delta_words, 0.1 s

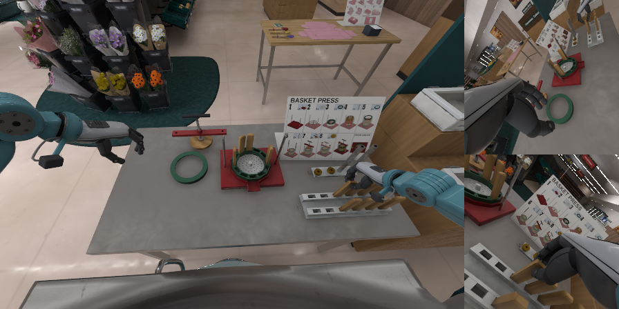R 434 552 288, 0 100 4, -5 -4 100, 7, tips 16 36 124, 24 58 125, 6 57 125. L -290 384 290, 0 100 0, -67 0 -74, 35, tips 15 -22 124, 24 -72 125, 7 -72 125. Base. Head -3 53. Camera 696, 0 80 60, 100 0 0

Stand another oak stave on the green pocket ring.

R left 4 up 26 away 1 ccw 2 close 7t501514495i499493498m500492497 L right 0t500500500m500499500 B500500500
